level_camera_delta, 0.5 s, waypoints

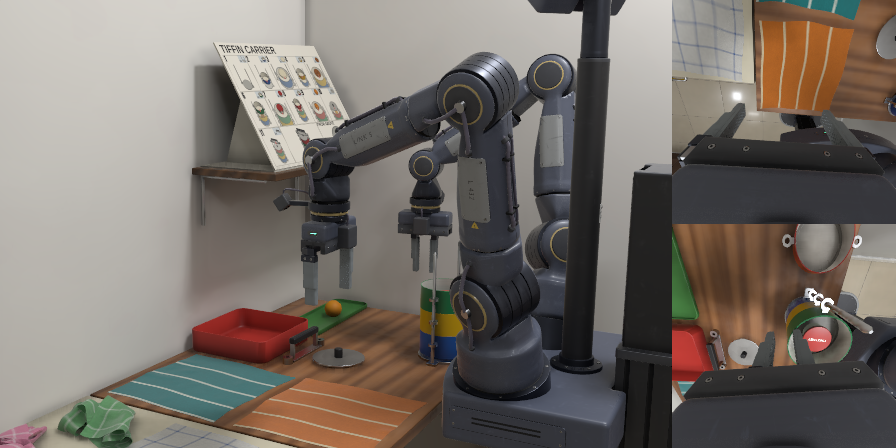R 196 437 1841, 0 100 -1, 94 0 -33, 26. L -10 378 1417, 0 100 0, 47 0 88, 110. Base. Camera 625, 0 18 98, 100 -1 0

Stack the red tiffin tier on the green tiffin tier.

R513508551500435500500 L500500500500500500500 B500500500
